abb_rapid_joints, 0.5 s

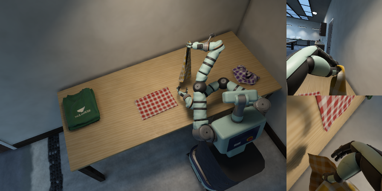R joints 107 5 -89 83 60 -122 66, 560 119 909, 72 -64 -26, 64 76 -8, 44, tips 12 12 105, 18 68 106, 3 68 105. L joints 130 11 -39 39 48 -152 174, 650 72 1324, 83 29 -47, 13 -93 -34, 0, tips 11 -35 105, 18 -40 105, 4 -39 106. Torso joints 150. Base. Camera -220 658 2394, 50 -12 -86, -38 -92 -9
T_ROB_R: MoveAbsJ [106.7,5.2,-88.5,83.4,59.9,-121.9,65.8], vmax, fine, tool0;
T_ROB_R: g_MoveTo 43.8;
T_ROB_R: Set_thumb [12.3,11.5,104.6];
T_ROB_R: Set_index [17.8,67.8,105.9];
T_ROB_R: Set_middle [3.0,68.0,105.3];
T_ROB_L: MoveAbsJ [129.8,11.2,-38.6,39.0,47.9,-151.9,174.1], vmax, fine, tool0;
T_ROB_L: g_MoveTo 0.0;
T_ROB_L: Set_thumb [10.6,-35.4,105.0];
T_ROB_L: Set_index [18.5,-39.8,104.7];
T_ROB_L: Set_middle [4.0,-39.4,106.2];
Set_torso [150.1];
Set_base [0.0,0.0,0.0];

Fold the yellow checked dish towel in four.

T_ROB_R: MoveAbsJ [110.3,7.8,-95.5,89.4,61.4,-125.0,54.7], vmax, fine, tool0;
T_ROB_R: g_MoveTo 45.9;
T_ROB_R: Set_thumb [12.2,10.3,104.7];
T_ROB_R: Set_index [17.8,68.7,105.9];
T_ROB_R: Set_middle [3.1,69.0,105.4];
T_ROB_L: MoveAbsJ [129.3,11.0,-38.1,39.2,47.4,-152.0,174.1], vmax, fine, tool0;
T_ROB_L: Set_thumb [16.8,-68.5,87.2];
T_ROB_L: Set_index [13.8,-18.5,92.7];
T_ROB_L: Set_middle [4.3,-27.0,98.4];
Set_torso [151.5];
